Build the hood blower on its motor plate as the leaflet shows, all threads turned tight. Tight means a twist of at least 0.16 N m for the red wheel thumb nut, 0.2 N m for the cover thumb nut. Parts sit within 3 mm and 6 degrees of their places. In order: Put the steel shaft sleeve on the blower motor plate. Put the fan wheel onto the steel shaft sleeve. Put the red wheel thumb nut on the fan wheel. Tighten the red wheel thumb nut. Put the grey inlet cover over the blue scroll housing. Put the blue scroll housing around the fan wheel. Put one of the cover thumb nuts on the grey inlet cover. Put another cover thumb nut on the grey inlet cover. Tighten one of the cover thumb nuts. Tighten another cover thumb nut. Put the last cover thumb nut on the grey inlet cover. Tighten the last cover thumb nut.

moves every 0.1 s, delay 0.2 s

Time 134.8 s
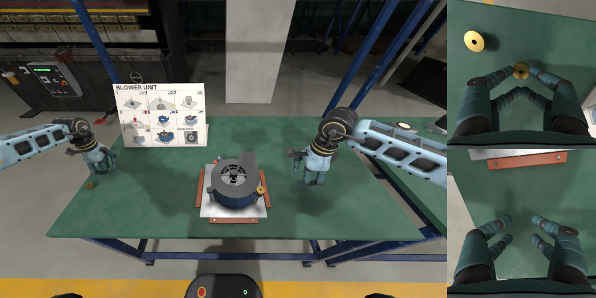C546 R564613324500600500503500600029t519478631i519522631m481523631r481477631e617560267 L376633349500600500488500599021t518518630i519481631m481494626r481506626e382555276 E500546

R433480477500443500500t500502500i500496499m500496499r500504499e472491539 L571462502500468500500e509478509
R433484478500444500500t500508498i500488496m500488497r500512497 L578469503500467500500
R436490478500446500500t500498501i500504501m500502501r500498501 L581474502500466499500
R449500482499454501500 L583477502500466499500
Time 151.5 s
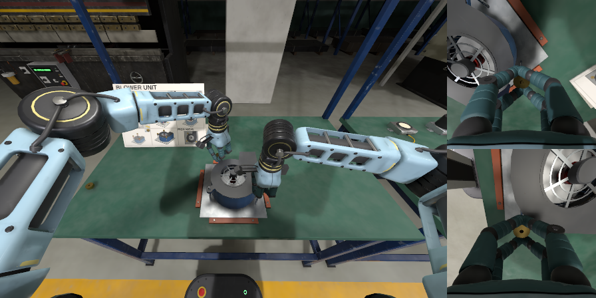C546 R527614312500600500506500600000t520498629i519505630m481504629r481498629e600561289 L493614350500600500436500577000t520500628i519492632m481499628r481506631e434543303 E500546

R500500500500580500500 L499499498500579500500
R500499500501580500500 L499500498500579500500
R500499499501580500500i500460463e500500500 L500500499500579500500
R500499499501580500500 L500500499500579499500
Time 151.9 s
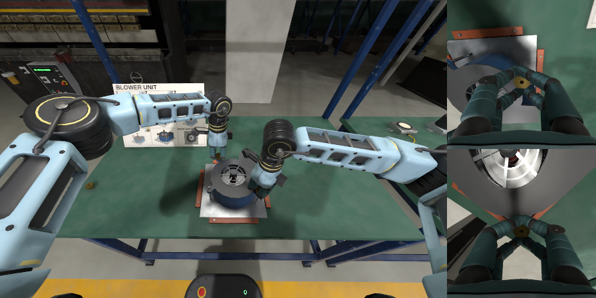C546 R527614312500600500582500558000t520498629i519506630m481504629r481498629e600562289 L493614349500600500519500598000t520500628i519492632m481499628r481507632e433545304 E500546

R500500499500579500500 L500500499501579499500m500535468
R500500500500579500500 L500499499501579499500
R500499500500580500500e499500501 L500499499501579500500
R500499500501580500500 L500500499500579500500e501504500
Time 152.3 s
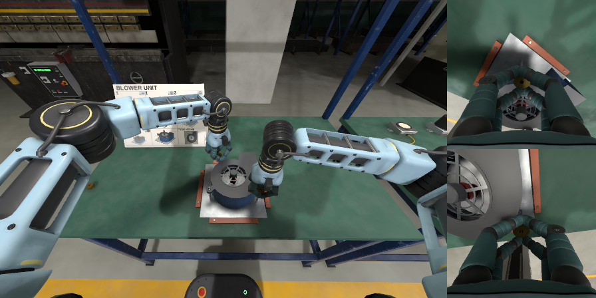C546 R527615312500600500593500463000t520498629i519506631m481504629r481498629e600563289 L493615350500600500593500538000t520500628i519492632m481499628r481507632e432549304 E500546

R501499499501580500500 L500500499500579500500
R501499499500580500500 L500499499500579500500
R501500499500580500500 L500499498500579499500
R501500499500580500500 L500500498500578499500
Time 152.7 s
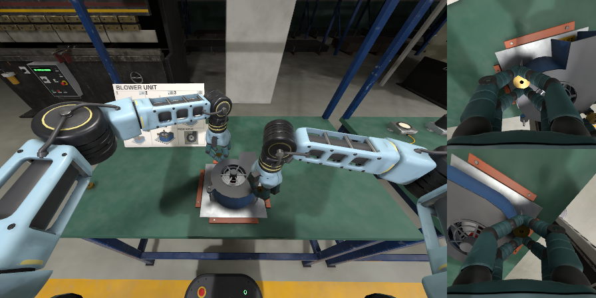C546 R527614312500600501539501408000t520498629i519506631m481504629r481498629e600562289 L493614350500600499593500463000t520500628i519492632m481499628r481507632e432549304 E500546

R501499499500580500500e498500501 L500500498500578499500
R501499499500580500500 L500500498501579500500
R501499499500579500500t499526480i500460463m500462465r500536466 L500499498501579500500t499475481i500545458r500457460
R500499499500579500500t499519488i500468475m500470477r500528478 L500499498501579500500t499483488i500537471m500526479r500466473
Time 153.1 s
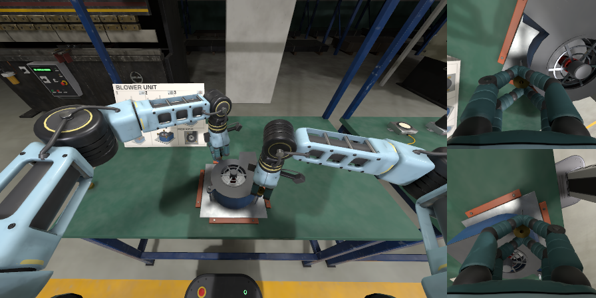C546 R527614312500600500453500412000t520498629i519506631m481505630r481499628e600563288 L493614349500600499531499405000t520500628i519492632m481499628r481507632e431551304 E500546

R500500499500575500500t499502498i500489493m500490494r500506495 L500500498500575500500t499501498i500514490m500506495r500488491
R500500499500555500500t499489502i500506500m500507501r500489502 L500500498500554500500t499514503i500495498m500489503r500506499
R500500499500532500500t499488502i500508500m500509501r500486503 L500499498500531500500t499514504i500493499m500487504r500508500
Ri500508501 Lt499511503m500487504
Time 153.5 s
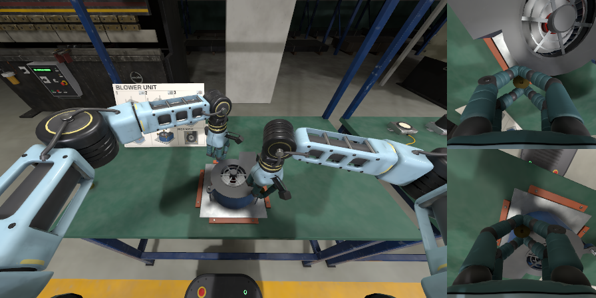C546 R527614312500600500401500484000t520495629i519507630m481507630r481497628e600564288 L493615349500600500443500418000t519504628i519492631m481498627r481507630e431553304 E500546

Ri500508502 L500499499t500506501m500488503r500506501
Ri500505501 Lm500491502
Ri500502500 Lt500501500m500496501r500501500
Lm500501500
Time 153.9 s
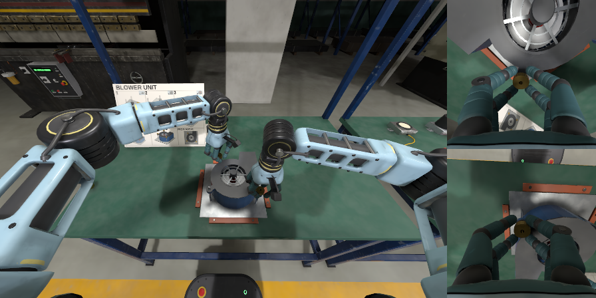C546 R527614312500600500400500496013t519485631i519515631m481514631r481486631e600564289 L493614349500600500434500425013t519515631i519486631m481485631r481515631e431553304 E500546

Ri500499500
R499499498
L499499499
hold
R499499499
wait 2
R499499499500475500500e499496501 L499499499500476500500e502496500
R499499499500450500500 L499499499500451500500
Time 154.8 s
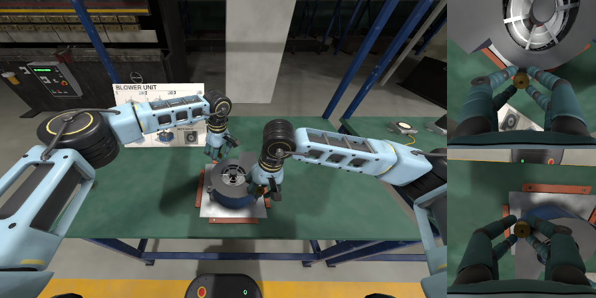C546 R527614312500600500400500496014t519485631i519515631m481515631r481485631e599564289 L493614349500600500434500425015t518515631i519485631m481485631r481515631e431553304 E500546

R499500499500431500500 L499499499500432500500
R499500499500424500500 L499500498500425500500
R500500499500422500500 L500500499500423500500
R500499499500421500500 L500499499500422500500
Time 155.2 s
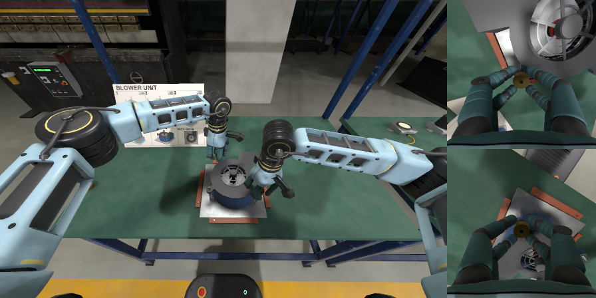C546 R527615312500600500415500447014t519485631i519515631m481515631r481485631e599563289 L492614350500600500479500402015t518515631i519485631m481485631r481515631e431552304 E500546

R500499499500421500500 L500499499500421500500
R499499498500420499500e500497501 L499499498500421500500
R499499498500420499500 L499499498500421500500e501494499
R499499499500420500500 L499500499500422500500
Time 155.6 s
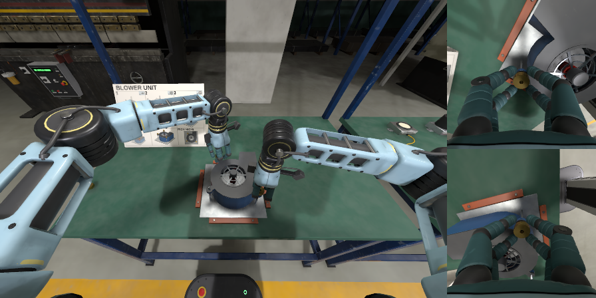C546 R527615312500600500488500401014t519485631i519515631m481515631r481485631e600563289 L493615350500600500562500421015t518515631i519485631m481485631r481515631e431551304 E500546

R499500499500420500500 L499500499500422500500
R500500499500421500500 L500499499500421500500
R500500499500421500500 L500499499500421500500
R500499499500420500500e500497500 L499499498500421500500
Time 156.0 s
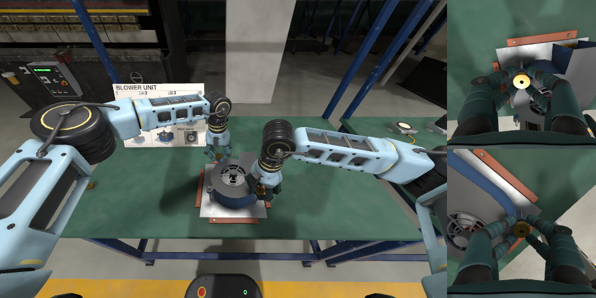C546 R527614312500600500577500436014t519485631i519515631m481515631r481485631e599563289 L493614350500600500600500508015t518515631i519485631m481485631r481515631e431549304 E500546

R500499499500420500500 L499500498500422500500
R499499499500420500500 L499499499500422500500e504492499
R499500499500421500500 L500499499500421500500
R499500499500421500500 L499499499499421500500
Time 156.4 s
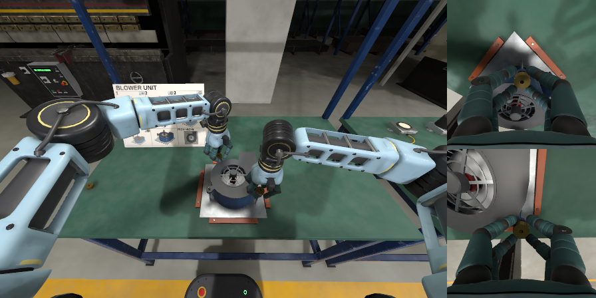C546 R527615312500600500600500509014t519485631i519515631m481515631r481485631e600562289 L493615349500600500566500575015t518515631i519485631m481485631r481515631e431548304 E500546

R500499499500420500500 L499499499499421500500
R500499499500420500500e500496500 L499499499499421500500
R499499499500420500500 L499500499500421500500
R499500499500420500500 L499500498500422500500
